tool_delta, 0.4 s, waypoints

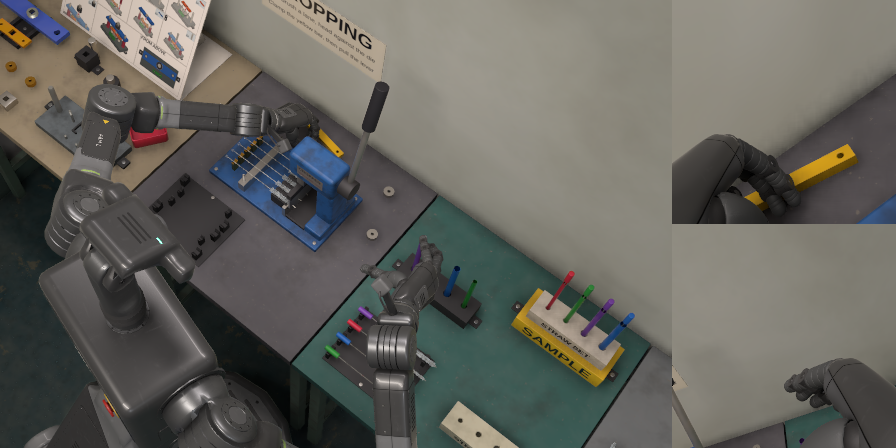R 172 1412 668, -34 55 76, 90 -5 44, 96, tips 15 -12 123, 21 106 124, 4 106 125, -13 107 122, -28 104 102. L 12 1780 1143, 25 97 0, -72 19 -67, 14, tips 15 -33 125, 24 -61 126, 6 -61 125, -10 -41 66, -21 -39 59. Base. Camera 1799, 4 89 46, 100 -5 0

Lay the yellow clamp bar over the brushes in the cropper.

R500500500 L501499495497500500517t500511500i500489500m500489500r500500500l501500501 B500500500
